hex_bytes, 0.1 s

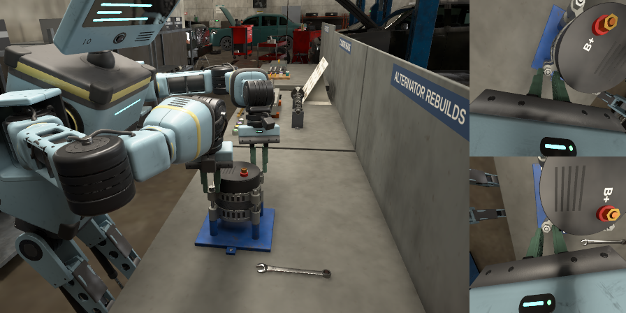R -67 397 766, 0 98 21, 100 0 2, 19. L 61 397 875, 1 98 -21, -100 1 -2, 19. Base. Camera 1397, -1 38 92, 100 2 0

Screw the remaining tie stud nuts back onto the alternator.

7FF7FC8047C980491AFFF8047F88077BB7FB914FFF800800800
